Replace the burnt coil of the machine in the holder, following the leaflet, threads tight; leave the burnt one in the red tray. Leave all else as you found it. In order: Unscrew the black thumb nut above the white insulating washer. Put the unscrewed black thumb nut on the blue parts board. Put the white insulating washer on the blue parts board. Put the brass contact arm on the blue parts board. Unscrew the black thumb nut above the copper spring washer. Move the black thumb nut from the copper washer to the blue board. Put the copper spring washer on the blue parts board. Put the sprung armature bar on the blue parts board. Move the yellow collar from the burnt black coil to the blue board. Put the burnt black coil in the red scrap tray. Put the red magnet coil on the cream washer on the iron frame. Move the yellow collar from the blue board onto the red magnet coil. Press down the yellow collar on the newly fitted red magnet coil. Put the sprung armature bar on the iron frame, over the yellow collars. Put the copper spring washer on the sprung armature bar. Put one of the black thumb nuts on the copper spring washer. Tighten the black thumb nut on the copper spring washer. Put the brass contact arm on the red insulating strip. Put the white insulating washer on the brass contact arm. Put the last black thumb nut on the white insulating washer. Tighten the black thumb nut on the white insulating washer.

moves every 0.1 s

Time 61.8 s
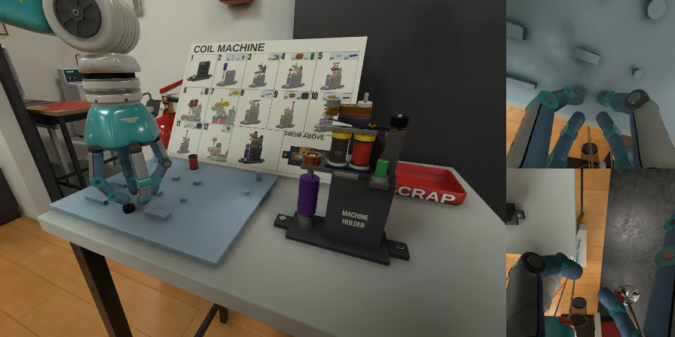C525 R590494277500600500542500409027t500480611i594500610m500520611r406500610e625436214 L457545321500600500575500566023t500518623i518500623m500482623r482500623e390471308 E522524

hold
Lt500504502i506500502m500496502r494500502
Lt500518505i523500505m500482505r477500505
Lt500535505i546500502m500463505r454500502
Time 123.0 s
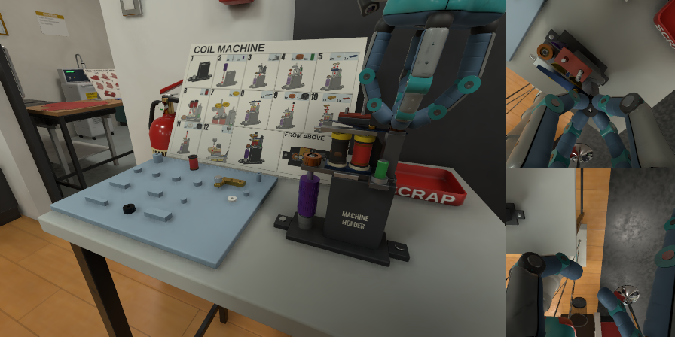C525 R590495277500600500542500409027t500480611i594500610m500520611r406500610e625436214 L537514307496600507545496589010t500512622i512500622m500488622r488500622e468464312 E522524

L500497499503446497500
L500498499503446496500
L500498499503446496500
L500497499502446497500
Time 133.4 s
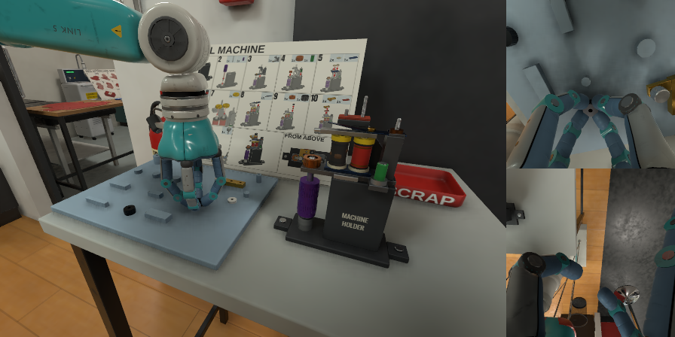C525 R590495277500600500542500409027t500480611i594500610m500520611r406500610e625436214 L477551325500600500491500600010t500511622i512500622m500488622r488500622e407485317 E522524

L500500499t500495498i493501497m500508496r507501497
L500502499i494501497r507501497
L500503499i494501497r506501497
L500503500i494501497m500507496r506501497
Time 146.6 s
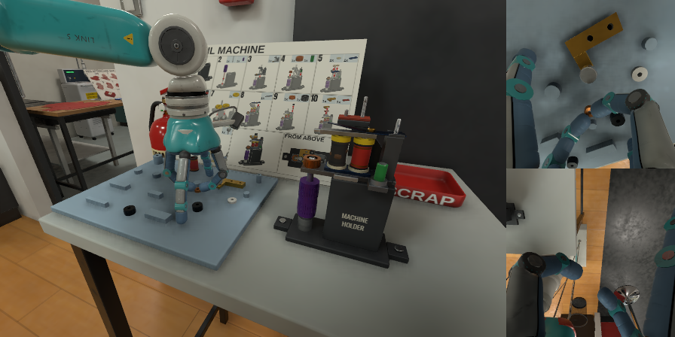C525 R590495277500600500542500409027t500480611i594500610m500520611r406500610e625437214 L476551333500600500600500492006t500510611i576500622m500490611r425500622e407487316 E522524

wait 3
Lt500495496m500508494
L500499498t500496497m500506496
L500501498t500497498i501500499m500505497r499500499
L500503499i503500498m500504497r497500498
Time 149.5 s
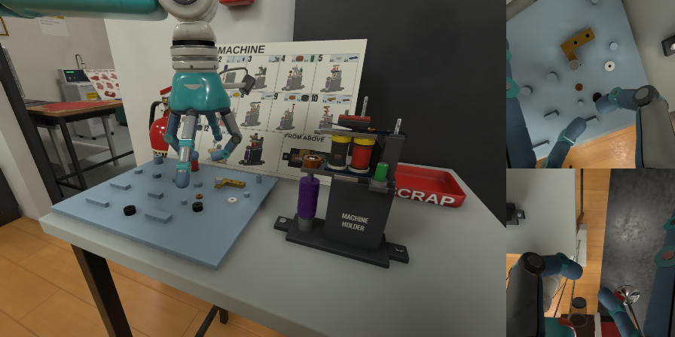C525 R590495277500600500542500409027t500480611i594500610m500520611r406500610e625437214 L482534330500600500600500492019t500516611i595500610m500484611r405500610e412479318 E522524

L537456483500510500500
L540461481500526500500
L541465481500542500500
L538472482500549500500
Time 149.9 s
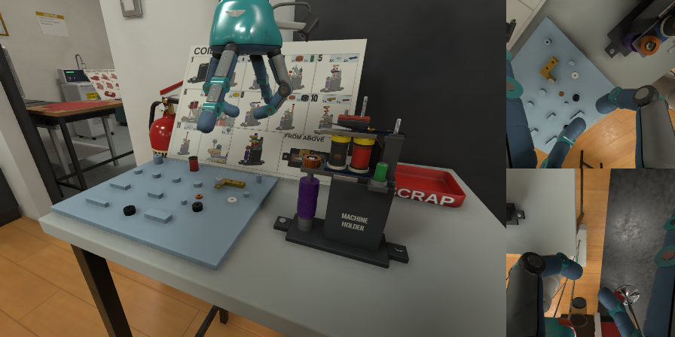C525 R590495277500600500542500409027t500480611i594500610m500520611r406500610e625437214 L499517323500600500590500455019t500516611i596500609m500483611r404500609e428472321 E522524

L536477482500551499500
L536481483500551499500
L536483483500551499500
L538487482500551499500
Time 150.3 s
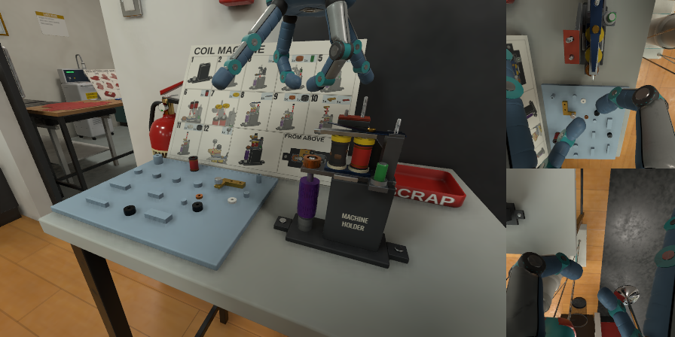C525 R590495277500600500542500409027t500480611i594500610m500520611r406500610e625437214 L516509316500600500533500406019t500516611i596500609m500483611r404500609e445469320 E522524

L539492481501549499500
L536501483501542499500
L529510486500533500500
L517516491500521500500
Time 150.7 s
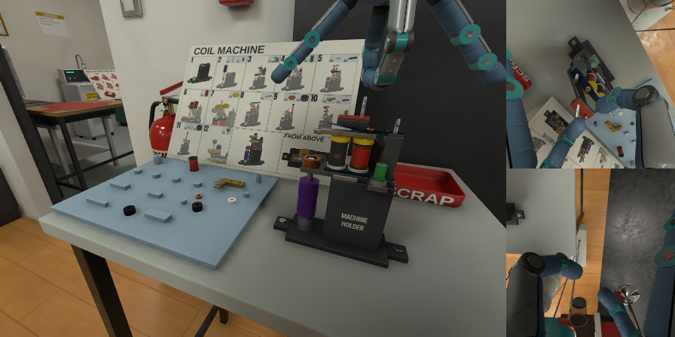C525 R590495277500600500542500409027t500480611i594500610m500520611r406500610e625437214 L531509309500600500471500404019t500516611i596500609m500483611r404500609e461469316 E522524

L506517496500510499500
L500511498500504499500
L499503499
hold
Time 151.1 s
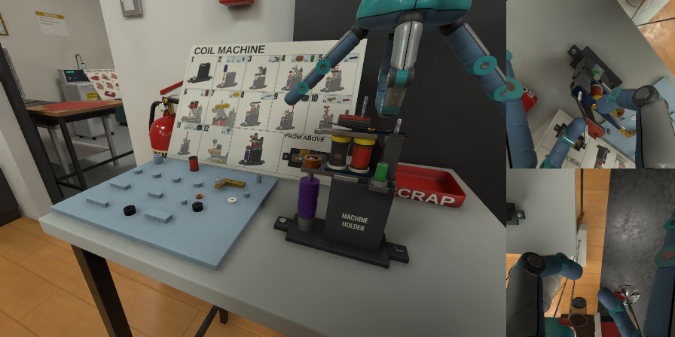C525 R590495277500600500542500409027t500480611i594500610m500520611r406500610e625437214 L533514308500600500461500408019t500516611i596500609m500483611r404500609e463472316 E522524

hold
hold
L500499500
L500500500
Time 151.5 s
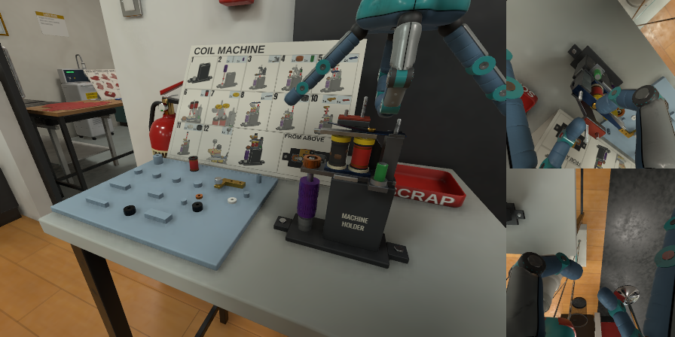C525 R590495277500600500542500409027t500480611i594500610m500520611r406500610e625437214 L533515308500600500462500408019t500516611i596500609m500483611r404500609e462472316 E522524

L500502500
L500504500
L500504499
L499503499
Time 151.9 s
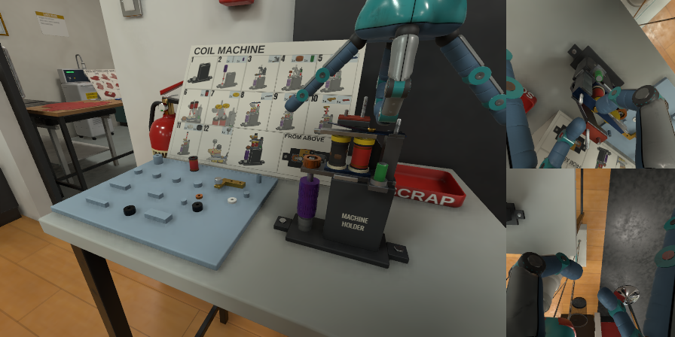C525 R590495277500600500542500409027t500480611i594500610m500520611r406500610e625437214 L533517309500600500461500408019t500516611i596500609m500483611r404500609e462473316 E522524

L499503499
L499504499
L500504499
L500504499
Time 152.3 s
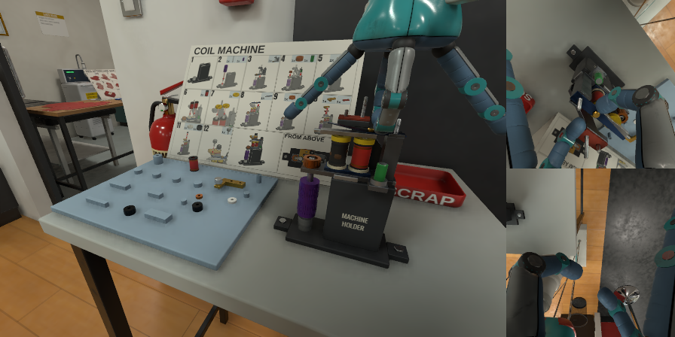C525 R590495277500600500542500409027t500480611i594500610m500520611r406500610e625437214 L533519309500600500461500408019t500516611i596500609m500483611r404500609e462474316 E522524

L500504499
L500503499
L500501499
hold
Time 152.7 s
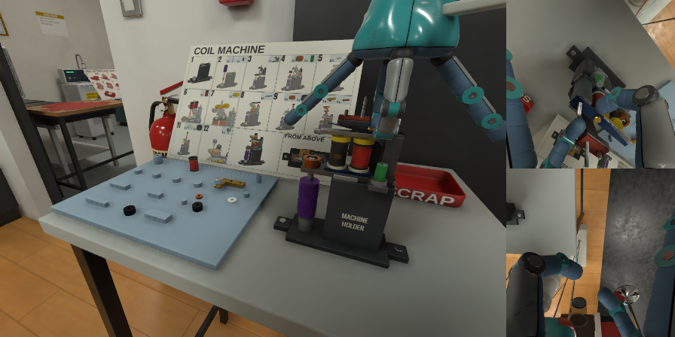C525 R590495277500600500542500409027t500480611i594500610m500520611r406500610e625437214 L533520309500600500461500408019t500516611i596500609m500483611r404500609e462475316 E522524

hold
Lt500496500m500504500
Lt500495500
Lt500495500m500505500
Lt500495500m500505500
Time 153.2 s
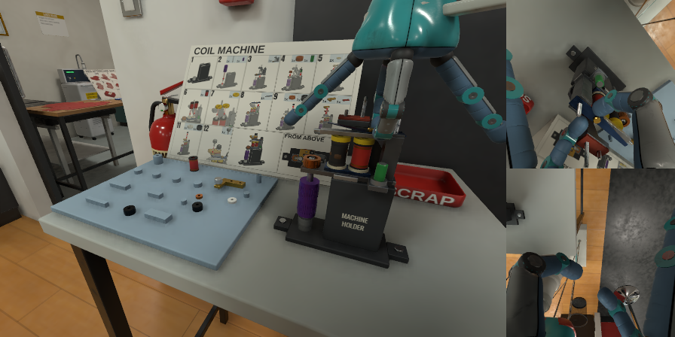C525 R590495277500600500542500409027t500480611i594500610m500520611r406500610e625437214 L533520308500600500461500408010t500512611i596500609m500487611r404500609e462475316 E522524

Lt500500499m500501500
Lt500499498m500503498
Lt500498498i497500502m500504497r502500502
Li496500503m500504497r504500503
Lt500497499i496500503r504500504
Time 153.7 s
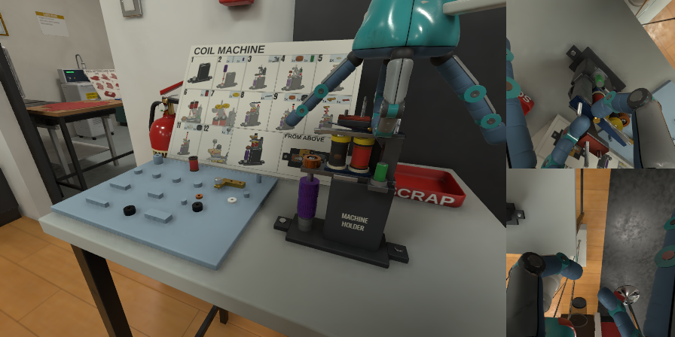C525 R590495277500600500542500409027t500480611i594500610m500520611r406500610e625437214 L533520309500600500461500408007t500510610i593500611m500489610r407500611e462475316 E522524

Li495500504m500504498
Lt500497498i495500504m500505497r505500504
Lt500496498i495500504m500506497
Lt500495497i494500504m500507496r505500503
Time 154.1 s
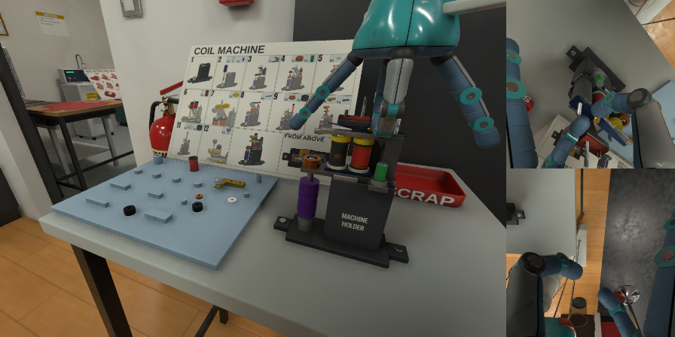C525 R590495277500600500542500409027t500480611i594500610m500520611r406500610e625437214 L533520309500600500461500408007t500510610i588500615m500489610r411500615e462475316 E522524

L499500499
Lt500494496i495500503m500508494r504500503
Li495500503r506500503
Li495500503
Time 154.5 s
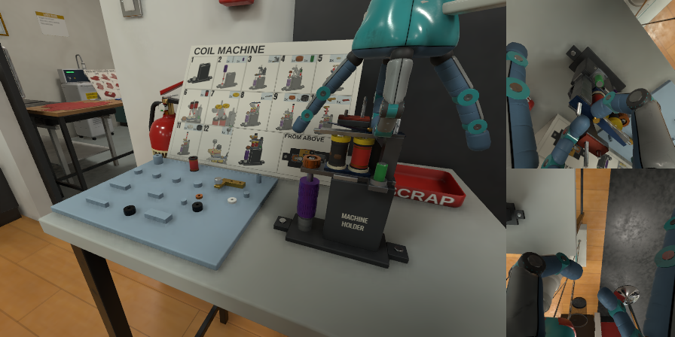C525 R590495277500600500542500409027t500480611i594500610m500520611r406500610e625437214 L533520308500600500462500408007t500510610i582500619m500489610r417500619e462475316 E522524

hold
Li497500502m500509495r505500502
L499498500
L499494500
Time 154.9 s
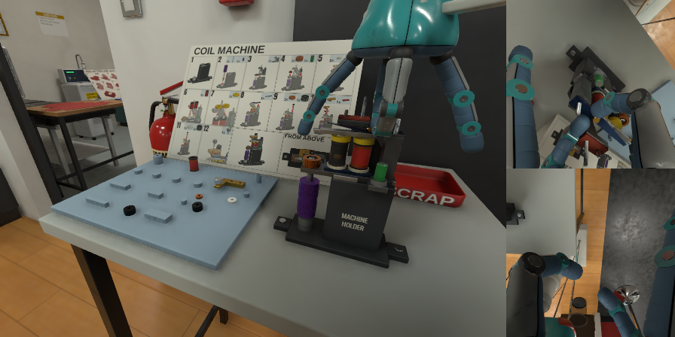C525 R590495277500600500542500409027t500480611i594500610m500520611r406500610e625437214 L533520309500600500461500408007t500510610i579500621m500489611r422500620e462475316 E522524

L500489499i500500499r503500502
L500484499
L496477500500499500500
L490469502500496500500i497500501
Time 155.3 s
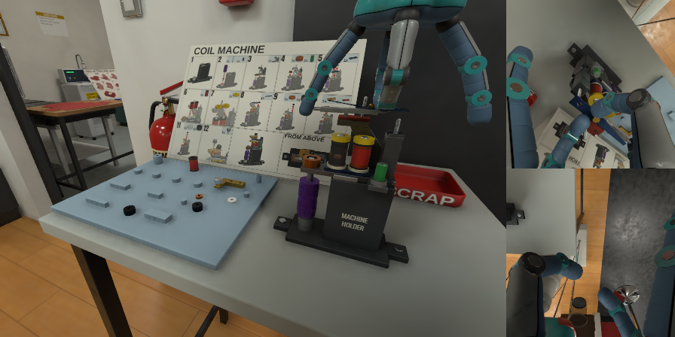C525 R590495277500600500542500409027t500480611i594500610m500520611r406500610e625437214 L532512309500600500463500407007t500510611i578500620m500489611r425500622e462471316 E522524

L477467504500493500500e479476505
L461473507500489500500e463474508
L449485510500486500500
L444501512500484501500
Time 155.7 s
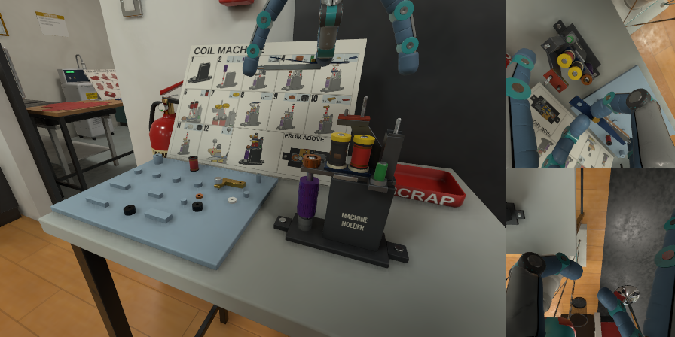C525 R590495277500600500542500409027t500480611i594500610m500520611r406500610e625437214 L514503313501600500480500402007t500510610i575500622m500489611r425500622e447463319 E522524

L446518512500483501500
L451532510500482500500
L459543508500481500500
L468550505499482501500
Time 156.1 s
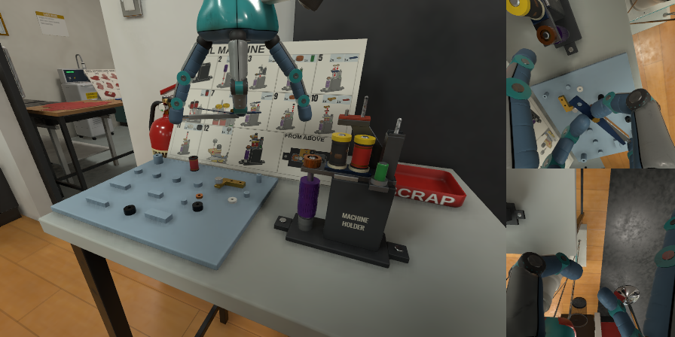C525 R590495277500600500542500409027t500480611i594500610m500520611r406500610e626436214 L494519317500600500508500400007t500510610i575500622m500489611r425500622e425470321 E522524

L477553503499484501500
L486552502500486500500
L492548501500489500500
L496540500500492500500
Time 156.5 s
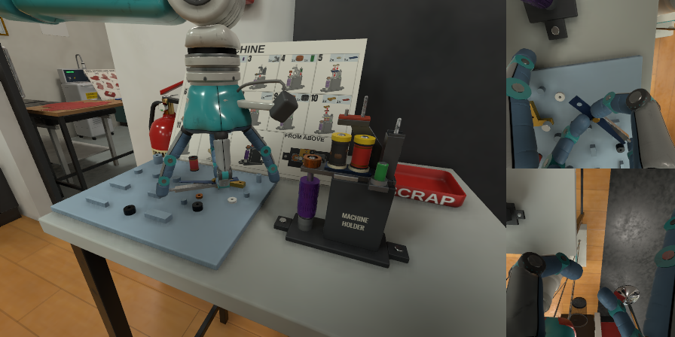C525 R590495277500600500542500409027t500480611i594500610m500520611r406500610e626436214 L489540318500600499525500403007t500510610i575500622m500489611r425500622e417482320 E522524

L498532500500495500500
L499523499
L500514499
L500505499
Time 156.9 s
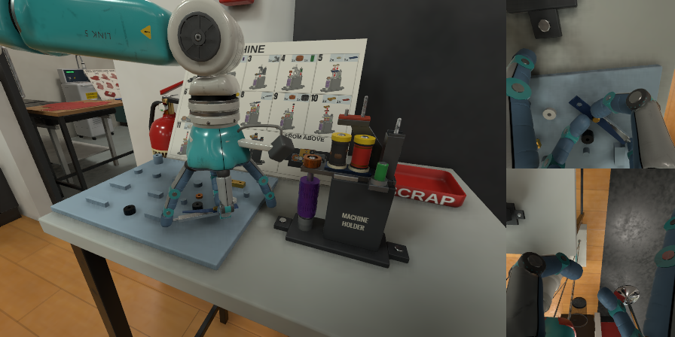C525 R590495277500600500542500409027t500480611i594500610m500520611r406500610e625436214 L488551318500600499530499404007t500510610i575500622m500489611r425500622e417488319 E522524

hold
L499499499501500500500
hold
hold
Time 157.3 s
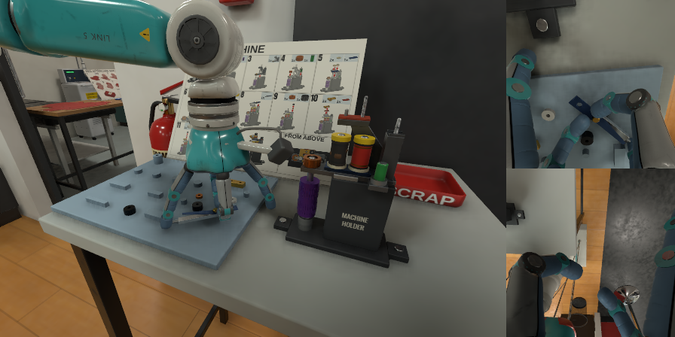C525 R590495277500600500542500409027t500480611i594500610m500520611r406500610e625436214 L488552318500600500529500404007t500510610i575500622m500489611r425500622e417488319 E522524

Lt500495497m500508494
Lt500496497m500507495
L500500500
L500502499m500506495
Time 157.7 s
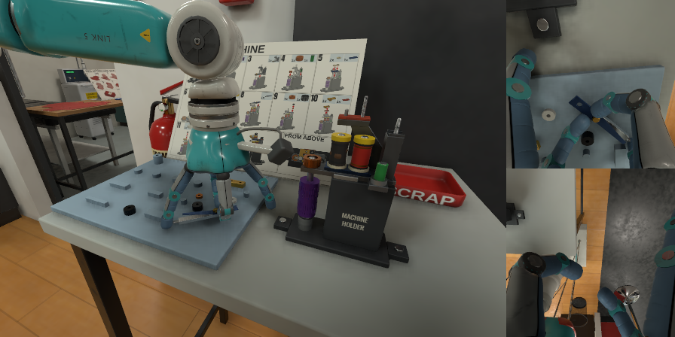C525 R590495277500600500542500409027t500480611i594500610m500520611r406500610e625436214 L488552318500600500530500404007t500510611i575500622m500489611r425500622e417488319 E522524

L500503499t500497498m500506496
L500503499i501500500m500505496r499500499
L500503499r499500499
L499504499r499500499
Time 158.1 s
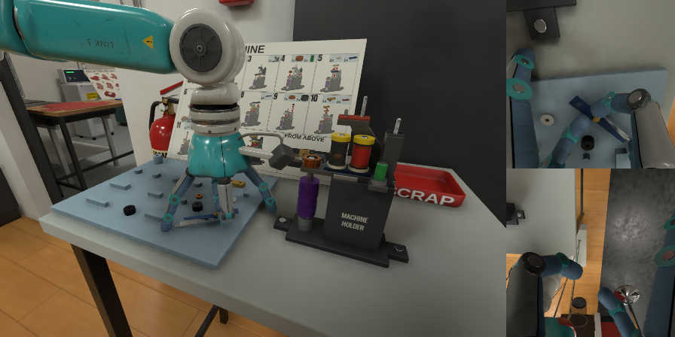C525 R590495277500600500542500409027t500480611i594500610m500520611r406500610e625437214 L488553318499600500530500404007t500510611i576500622m500489611r423500621e418489319 E522524

L499498499i501500499
hold
hold
hold
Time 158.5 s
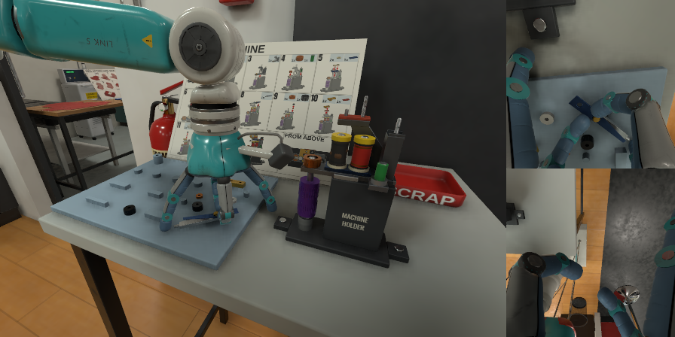C525 R590495277500600500542500409027t500480611i594500610m500520611r406500610e625437214 L488553318500600500530500404007t500510611i577500621m500489611r423500621e418489319 E522524

hold
hold
L499500499t500498498i501500500m500503498r499500500
L500502499t500499500i500500501m500501500r499500500
Lt500501500i499500500m500499500r501500500
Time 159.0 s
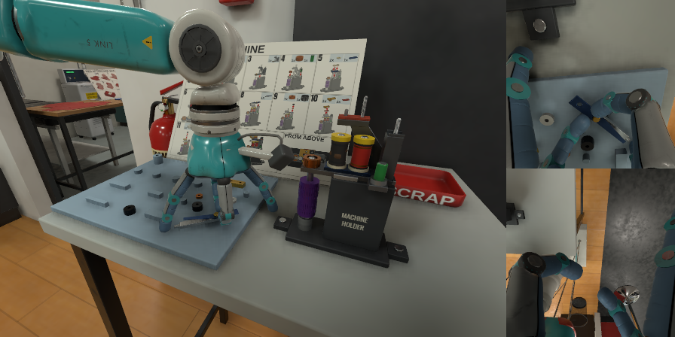C525 R590495277500600500542500409027t500480611i594500610m500520611r406500610e625437214 L488553318500600500530500404007t500510611i578500621m500489611r421500620e417489319 E522524

L499499499t500503500i499500500m500497500r501500500
L499493499t500505500m500496500
L499484499t500507500i504500498m500493500r498500499
L500472500500499499500t500508500i510500495m500492500r491500496
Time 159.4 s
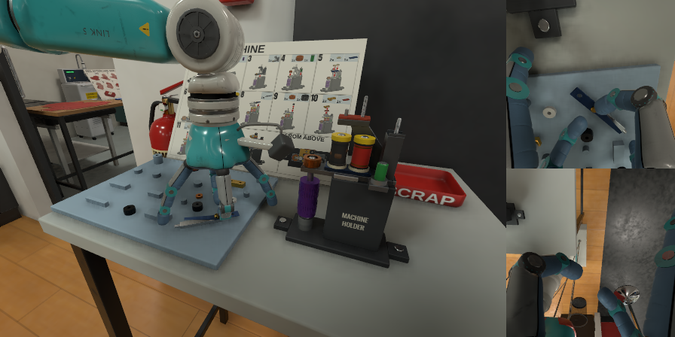C525 R590495277500600500542500409027t500480611i594500610m500520611r406500610e625436214 L488550318500600500529500404015t500515611i577500621m500486611r422500620e417488319 E522524

L501463500i515500491r486500492
L504454499500498500500i513500492r489500493
L506448498i509500493r490500493
L512444497500497500500i506500495r493500495
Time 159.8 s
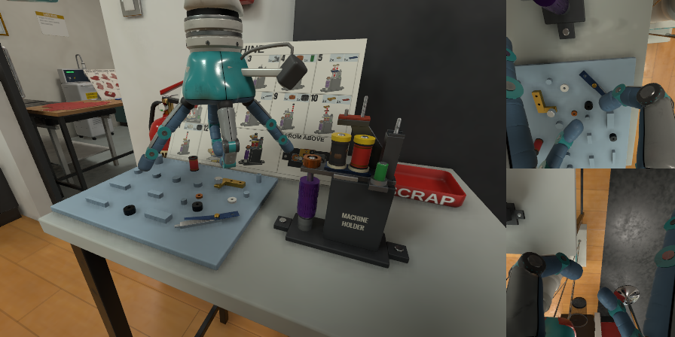C525 R590495277500600500542500409027t500480611i594500610m500520611r406500610e625436214 L490532318500600500532500405027t500520611i592500612m500480611r409500613e418478320 E522524

L519442496500496500500r495500496
L530447494500496501500
L540457493500497501500
L548475491500497500500r499500499
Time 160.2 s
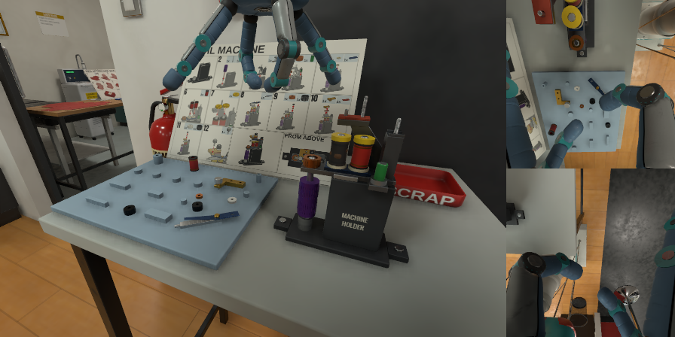C525 R590495277500600500542500409027t500480611i594500610m500520611r406500610e625436214 L502510316500600500537500407028t500521611i595500609m500480611r405500610e432467321 E522524

L551491490500497500500
L544506491500498500500
L534515493500498500500
L520518495
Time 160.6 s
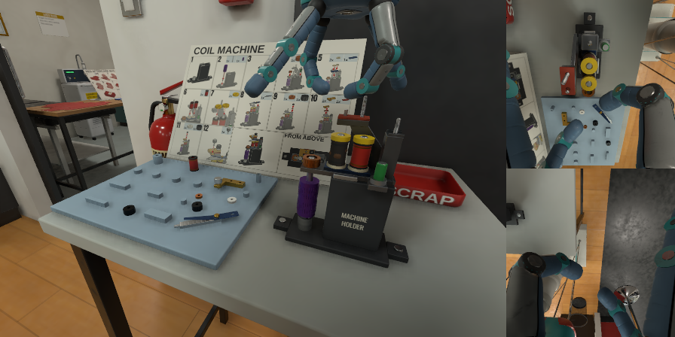C525 R590495277500600500542500409027t500480611i594500610m500520611r406500610e625436214 L523512312499600499541500409028t500521611i596500609m500480611r405500610e451467319 E522524

L509517497
L502510499
L500503499
hold
hold
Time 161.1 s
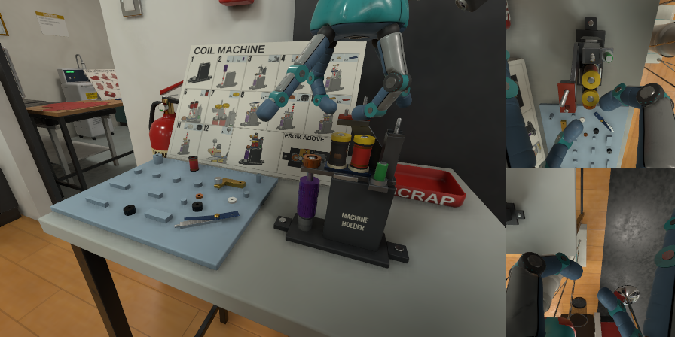C525 R590495277500600500542500409027t500480611i594500610m500520611r406500610e625436214 L524516312500600500541500409028t500521611i596500609m500480611r405500610e453470319 E522524

hold
L499499499
L499500498
L499502498
L500503499
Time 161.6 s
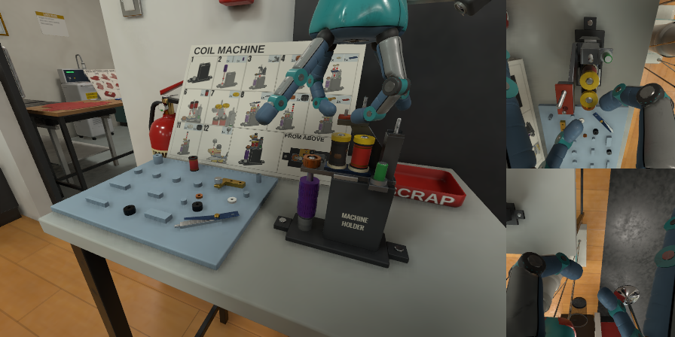C525 R590495277500600500542500409027t500480611i594500610m500520611r406500610e625436214 L524517312500600500541500409028t500521611i596500609m500480611r405500610e453470319 E522524

L500503500
L500503499
L499504499
L499504499
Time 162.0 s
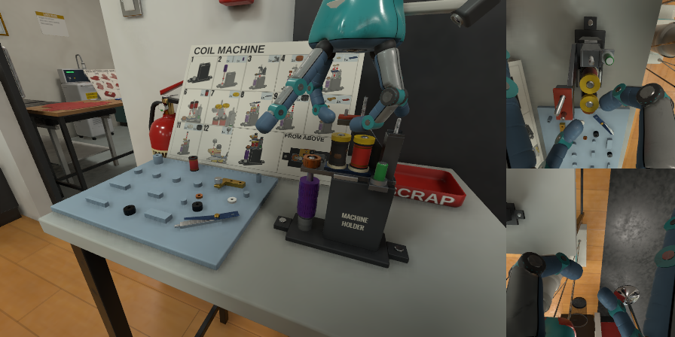C525 R590495277500600500542500409027t500480611i594500610m500520611r406500610e625436214 L524519312500600500541500409028t500521611i596500609m500480611r405500610e453471319 E522524

L500504499
L500503499
L500503499
L499503499
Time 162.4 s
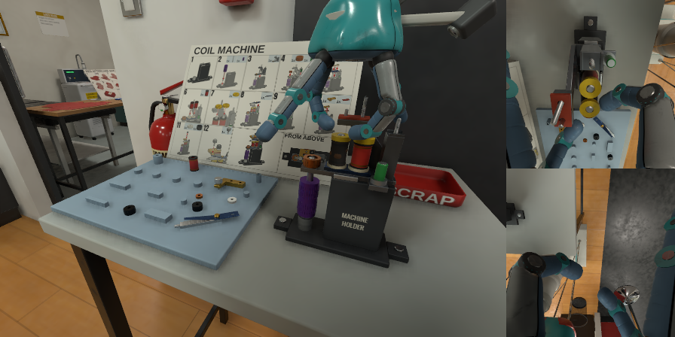C525 R590495277500600500542500409027t500480611i594500610m500520611r406500610e625436214 L524521312500600500541500409028t500521611i596500609m500480611r405500610e453472319 E522524

L499504499
L500503499
L500501499
hold
hold
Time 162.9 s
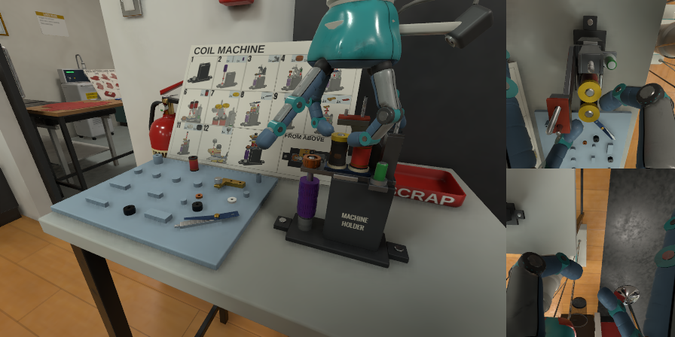C525 R590495277500600500542500409027t500480611i594500610m500520611r406500610e625436214 L524523312500600500541500409028t500521611i596500609m500480611r405500610e453473319 E522524

Lt500496500m500504500
Lt500489500m500511500
Lt500496498i499500501m500506497r499500499
Lt500499500i501500500m500502500
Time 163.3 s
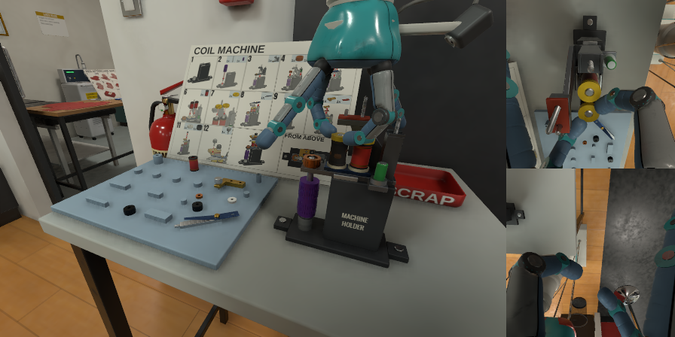C525 R590495277500600500542500409027t500480611i594500610m500520611r406500610e625436214 L524523312500600500541500409017t500516611i596500609m500485610r405500610e453473319 E522524

Lt500497497i500500501m500507496
Lt500489494i496500503m500516490r501500501
Lt500484488i494500505m500522481r504500503
Lt500486489i495500504m500521483r506500505
Lt500490492i495500504m500517488r506500505
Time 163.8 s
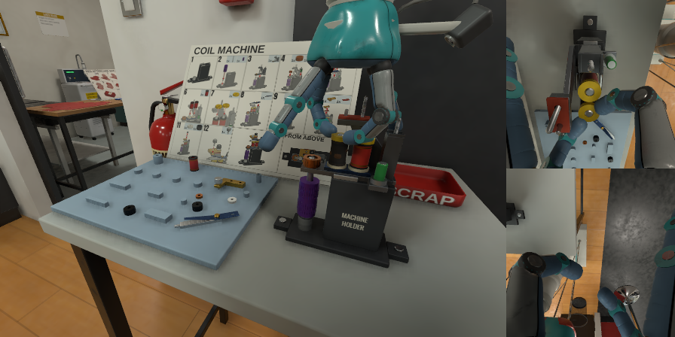C525 R590495277500600500542500409027t500480611i594500610m500520611r406500610e625436214 L524522312500600500541500409016t500515611i591500613m500485611r410500614e453473319 E522524

Lt500493495i495500504m500512492r505500504
Li494500504r505500503
Li494500504
Lr502500501
Li495500503r504500502
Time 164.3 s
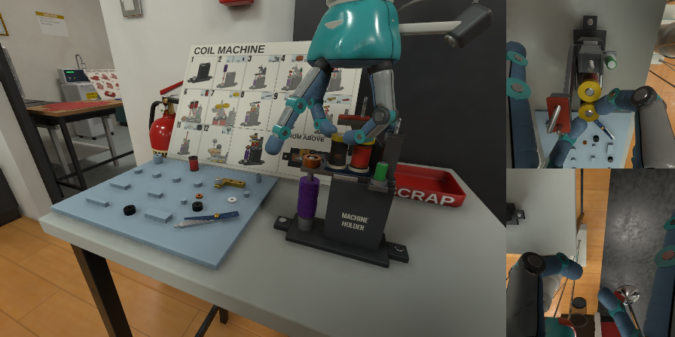C525 R590495277500600500542500409027t500480611i594500610m500520611r406500610e625436214 L524522312500600500541500409016t500515611i583500618m500485611r416500618e453473319 E522524

L500498499r505500503
L500497500
L500496500i498500501r504500502
L500494499t500492494m500513491
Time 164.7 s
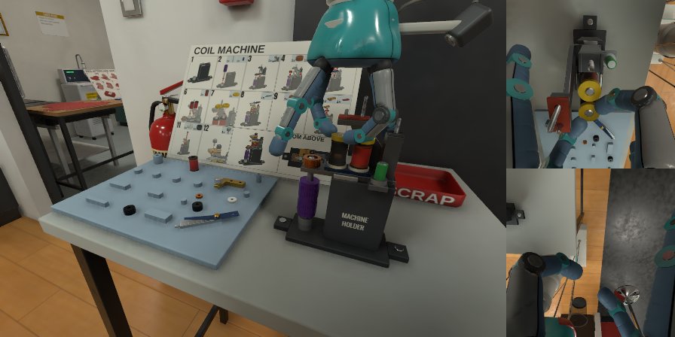C525 R590495277500600500542500409027t500480611i594500610m500520611r406500610e625436214 L524522312500600500541500409016t500515611i580500620m500486611r421500621e453473319 E522524

L500493499t500490493m500515489
L499493499t500489492i499500500m500517487r502500501
L499494499t500492494i498500501m500512491r503500501
L500494499t500493495m500511492
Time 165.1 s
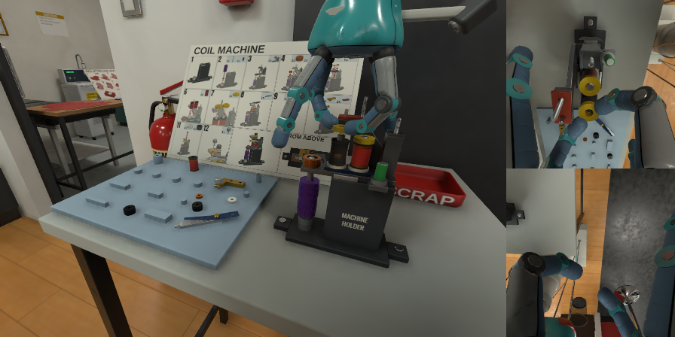C525 R590495277500600500542500409027t500480611i594500610m500520611r406500610e625436214 L524520312500600500541500409015t500514611i578500621m500485611r424500622e453472319 E522524

L500495499i498500501
hold
hold
hold
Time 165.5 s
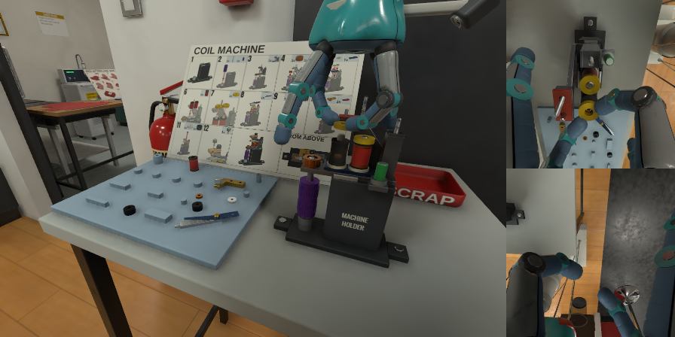C525 R590495277500600500542500409027t500480611i594500610m500520611r406500610e625436214 L524519312500600500541500409015t500514611i577500622m500486611r425500622e453471319 E522524

L499493499t500495497i499500500m500509494
L498487501t500496497m500508495
L492484507500502499500t500497498i499500500m500506496
L484486515500503499500
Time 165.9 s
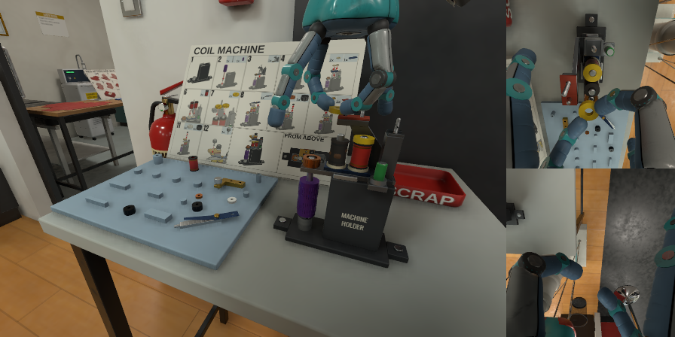C525 R590495277500600500542500409027t500480611i594500610m500520611r406500610e625437214 L523515313500600500540500408015t500515611i576500622m500486611r425500622e451469319 E522524

L475495524500506500500t500498498i501500500m500505497r498500499
L468504531500508500500i502500499m500504497r497500499
L463512537500510500500i503500498r496500498
L461516539501512500500t500498499i504500498r496500498
